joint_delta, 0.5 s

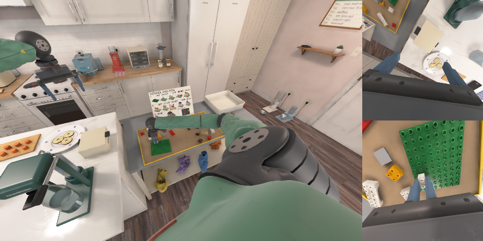R joints 34 50 -56 100 55 -83 -18, 697 -339 46, 0 0 -100, -86 51 0, 14. L joints 97 18 -89 76 -84 95 -122, 899 -36 533, 0 0 -100, 0 100 0, 110. Torso joints 867. Camera 126 -62 851, 52 -51 -69, -70 -71 1

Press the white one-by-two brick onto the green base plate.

R496497501493497510501486
